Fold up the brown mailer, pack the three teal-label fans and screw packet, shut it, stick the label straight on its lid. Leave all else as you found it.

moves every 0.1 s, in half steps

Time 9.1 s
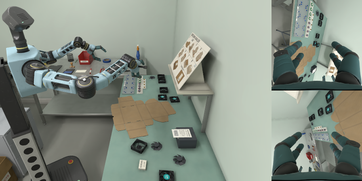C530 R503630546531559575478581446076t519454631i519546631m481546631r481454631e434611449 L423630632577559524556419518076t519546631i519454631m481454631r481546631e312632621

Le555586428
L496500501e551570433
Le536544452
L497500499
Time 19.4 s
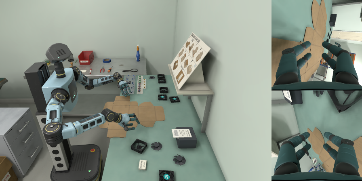C530 R494701486567562540435575492034t519475630i519526630m481525630r481476630e391665425 L474710602546537419518407467026t519520631i519478631m481478631r481521631e375711651

R521496510573520557500t500498501i500502501m500502501r500497501 L370516514478502488500t500501500
R519498511576522558500 L368516515476502489500
R519498511576522558500 L368516515476502489500
R519498511576522558500 L368516515475502488500
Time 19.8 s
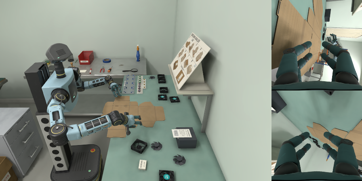C530 R497701488553561559416546528036t519474631i519526631m481526631r481474631e397669428 L453713604548524416512403479026t519521631i519479631m481479631r481521631e352715648

R519500511575520559500i500501500e539526522 L377530509474502486500
R521500510573520557500 L391558502472502483500
R521502510573520557500 L415574491473502484500
R521502510573522557500 L441576476478502488500
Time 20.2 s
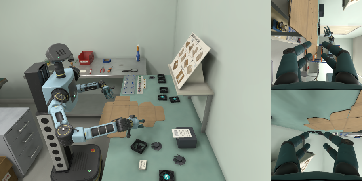C530 R501701490542548577412500548038t519473631i519527631m481527631r481473631e403674432 L435720605549508413503400493026t519521631i519479631m481479631r481521631e333716636

R519502511575522559500 L464560459486502493500
R519502511575522559500 L480540441
R518502510575522556500 L489522426e489508457
R517504511573522557500 L494508415
